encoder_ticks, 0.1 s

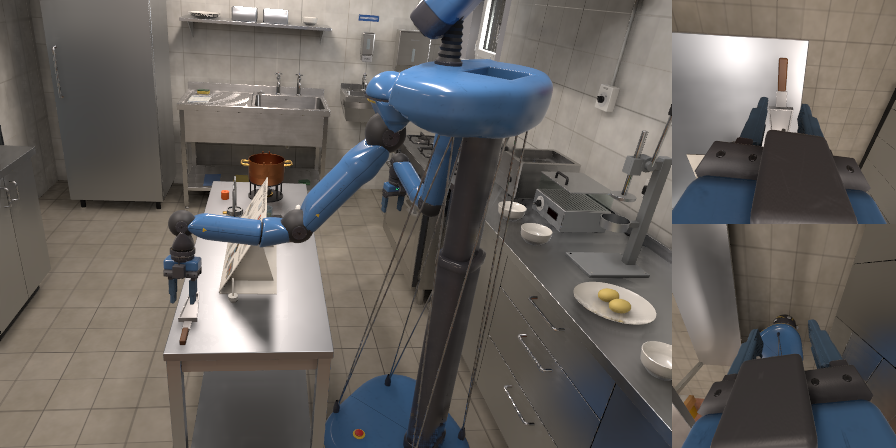R joints 35 3 105 0 -103 -5, 399 -433 83, 7 -4 -100, -50 -87 0, 66. L joints 49 33 65 -10 -97 77, 419 659 115, -11 13 -99, 80 60 -1, 44. Torso joints 801. Base. Camera -645 1406 962, 53 -73 -42, -79 -61 7
2441,2080,3241,2051,875,1993,66,2602,2429,2792,1937,942,2921,44,801,0,0,2048

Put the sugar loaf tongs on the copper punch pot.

2441,2080,3240,2051,875,1994,66,2624,2436,2724,1934,998,2983,44,801,0,0,2048
